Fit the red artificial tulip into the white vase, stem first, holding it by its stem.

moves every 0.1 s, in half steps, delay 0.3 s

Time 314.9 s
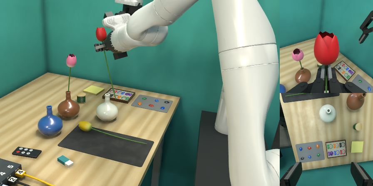C524 R494576547494600498410496543085e567479513 L474570506457538582585486551003e539485392

L508502529513504521500e524538566
L508504525511504515500e518534553
L504504513
L499504504
hold
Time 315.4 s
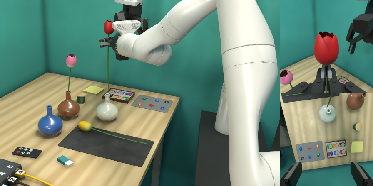C524 R494576547494600498410495543085e567479513 L477567515456516589590499544003e547493408

hold
hold
hold
L499510498
L499520498e509514520
L499526498e513520527
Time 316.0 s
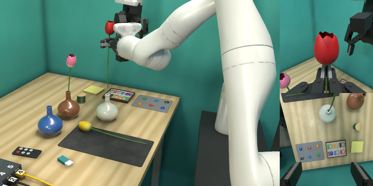C524 R494576547494600498410495543085e567479513 L477568516457513589590500544003e548496412

L502522499501500502500e513518525
L500520500
L503524501
L503528501499500503500
L503534501
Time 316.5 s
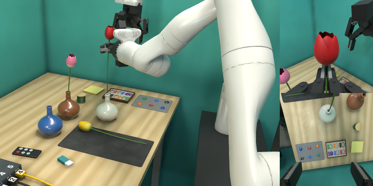C524 R494576547494600498410495543085e567479513 L477573516456513589590500544003e550499417

L502544499
L499552498
L499560498
L500560500e501552546
L500556500e514554548
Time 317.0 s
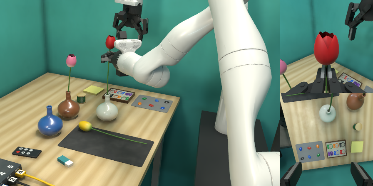C524 R494576547494600498410495543085e567479513 L478582516456513589590502544003e550505423

L501546502e511548539
L501534502
L501526502
hold
hold
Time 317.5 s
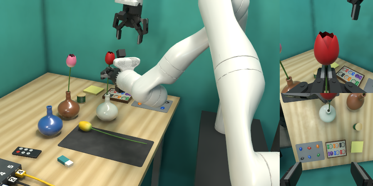C524 R494576547494600498410495543085e567479513 L478597516456513589590502544003e551518434

L500500500
hold
L500500500500500500514
hold
hold
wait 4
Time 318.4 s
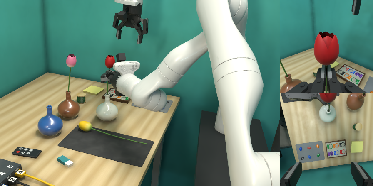C524 R494576547494600498410495543085e567479513 L478599516456513589590502544003e551521436

hold
L501500497500500500540
L508500485
L515498470
L524496452
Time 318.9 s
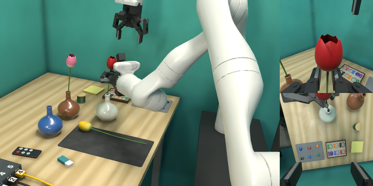C524 R494576547494600498410495543085e567479513 L478599516456513589590502544020e551521436

L528496440
L532492432
L534488432
L530488439
L523488454
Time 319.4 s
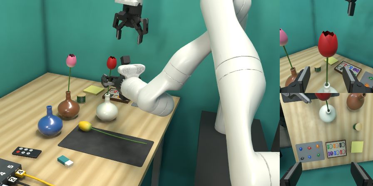C524 R494576547494600498410495543085e567479513 L483599506456513589590502544060e552518434

L513492475
hold
hold
hold
hold
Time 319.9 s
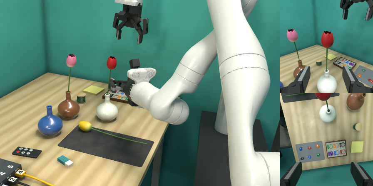C524 R494576547494600498410495543085e567479513 L490596492456513589590502544060e555513431

hold
hold
hold
hold
hold
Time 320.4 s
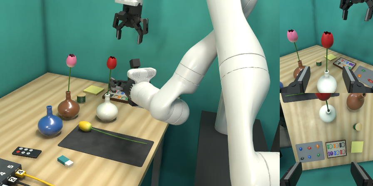C524 R494576547494600498410495543085e567479513 L490596492456513589590502544060e554513431

hold
hold
hold
hold
hold
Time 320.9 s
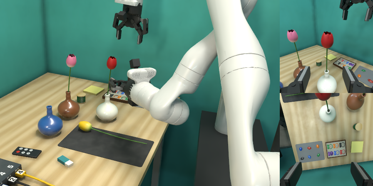C524 R494576547494600498410495543085e567479513 L490596492456513589590502544060e554513431

done
